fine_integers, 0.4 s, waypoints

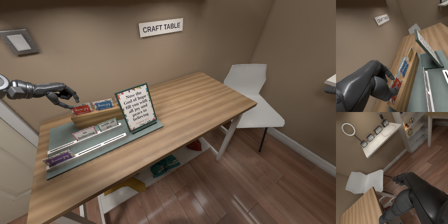R 428 -315 352, 84 25 -47, 4 -91 -42, 96, tips 15 -12 123, 21 106 124, 4 106 125, -13 107 122, -28 104 102. L 473 535 179, 20 -24 -95, -93 25 -26, 11, tips 15 -29 124, 15 -65 125, 6 -43 74, -10 -40 66, -21 -39 60. Base. Camera 118 20 537, 72 17 -67, 22 -98 -2
42828,-31470,35212,-23914,2412,-13281,9600,1494,-1203,12307,2112,10564,12424,394,10633,12532,-1255,10668,12163,-2815,10436,10223,47332,53485,17876,-18502,24656,-4998,1076,1491,-2852,12430,1545,-6519,12521,636,-4338,7414,-953,-4024,6574,-2147,-3917,5957,0,0,0

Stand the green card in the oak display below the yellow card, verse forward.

42817,-31470,35218,-23910,2419,-13271,9600,1492,-1200,12307,2112,10562,12425,393,10631,12533,-1256,10666,12164,-2816,10434,10224,46725,51862,17064,-12026,25924,-5567,1097,1521,-2892,12389,1552,-6467,12527,626,-4351,7358,-954,-4024,6523,-2131,-3918,5968,-13,-14,-5
